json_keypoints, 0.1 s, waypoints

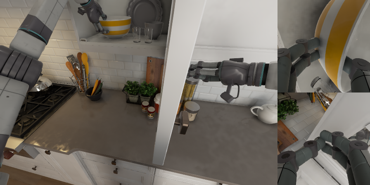R 491 -80 1446, 49 81 -32, -48 56 68, 0, tips 0 -6 144, 12 2 146, -12 2 146. L 782 355 1529, 69 -10 -72, 72 -8 69, 1, tips 0 6 145, 12 -13 146, -12 -11 147. Camera 83 19 1642, 79 17 -59, 21 -98 0
{"right": {"points": [432.1, -177.1, 1484.2, 496.1, -85.3, 1439.6, 486.5, -74.2, 1453.1], "thumb": [0.0, -6.1, 144.3], "index": [11.5, 2.4, 145.7], "middle": [-11.5, 2.4, 145.7]}, "left": {"points": [699.2, 367.2, 1615.7, 789.2, 354.6, 1536.6, 774.0, 356.3, 1521.9], "thumb": [0.0, 6.5, 144.6], "index": [11.5, -12.9, 145.5], "middle": [-11.5, -10.9, 147.0]}}

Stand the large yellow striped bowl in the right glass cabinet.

{"right": {"points": [430.8, -168.1, 1485.3, 494.6, -76.6, 1440.3, 485.1, -65.4, 1453.8], "thumb": [0.0, -6.0, 143.6], "index": [11.5, 1.6, 145.5], "middle": [-11.5, 1.6, 145.5]}, "left": {"points": [698.2, 367.3, 1616.9, 788.4, 354.7, 1538.2, 773.9, 356.4, 1523.9], "thumb": [0.0, 7.4, 144.6], "index": [11.5, -13.9, 145.5], "middle": [-11.5, -11.9, 147.0]}}
